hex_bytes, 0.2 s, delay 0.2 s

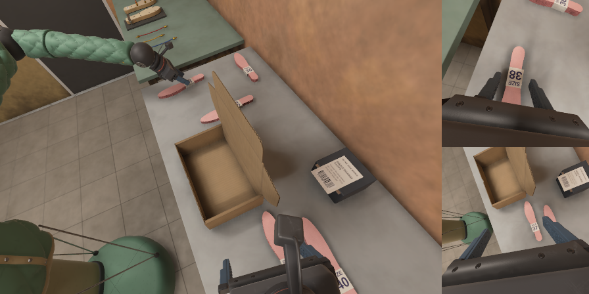R 18 374 22, -11 88 46, 97 1 23, 110. L -254 615 767, 51 82 26, 47 0 -89, 60. Base. Camera 658, -11 84 53, 99 13 0

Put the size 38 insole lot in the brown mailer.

8008008008008008000007EE802859800800800751800800800
